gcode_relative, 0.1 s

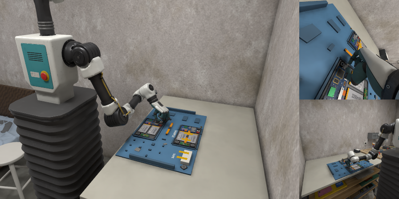R 318 -449 25, -21 0 -98, -1 -100 0, 5, tips 18 32 107, 18 59 108, 7 45 63, -10 42 57, -22 42 51. Base. Camera -761 -780 682, 86 32 -40, 36 -93 0

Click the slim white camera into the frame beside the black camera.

G91 G1 X-0.3 Y0.1 Z-1.7 A0.0 B0.0 C-0.8 S0.0
